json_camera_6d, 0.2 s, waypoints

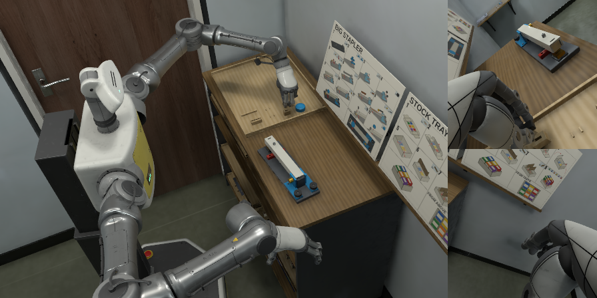R 183 286 1322, 13 68 72, 99 -15 -4, 104, tips 9 -10 133, 25 112 135, 7 113 135, -11 113 131. L 252 -190 1997, 13 68 73, -34 -66 67, 7, tips 17 -39 134, 25 -62 135, 7 -62 135, -11 -45 61. Base. Camera 1428, -13 -68 -72
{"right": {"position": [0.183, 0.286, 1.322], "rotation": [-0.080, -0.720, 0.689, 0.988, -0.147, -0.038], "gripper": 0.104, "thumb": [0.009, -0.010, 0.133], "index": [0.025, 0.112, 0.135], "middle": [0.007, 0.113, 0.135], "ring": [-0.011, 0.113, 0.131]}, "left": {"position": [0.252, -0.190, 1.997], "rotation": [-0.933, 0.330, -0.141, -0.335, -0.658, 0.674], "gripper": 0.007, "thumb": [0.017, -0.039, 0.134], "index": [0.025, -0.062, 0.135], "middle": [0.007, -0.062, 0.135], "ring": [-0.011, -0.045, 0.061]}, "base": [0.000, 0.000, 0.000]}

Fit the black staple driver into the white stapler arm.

{"right": {"position": [0.182, 0.287, 1.322], "rotation": [-0.087, -0.719, 0.689, 0.988, -0.152, -0.034], "gripper": 0.104, "thumb": [0.009, -0.010, 0.133], "index": [0.025, 0.112, 0.135], "middle": [0.007, 0.113, 0.135], "ring": [-0.011, 0.113, 0.131]}, "left": {"position": [0.234, -0.197, 1.949], "rotation": [-0.932, 0.332, -0.144, -0.338, -0.657, 0.674], "gripper": 0.000, "thumb": [0.018, -0.055, 0.129], "index": [0.024, -0.054, 0.133], "middle": [0.006, -0.054, 0.132], "ring": [-0.011, -0.045, 0.061]}, "base": [0.000, 0.000, 0.001]}
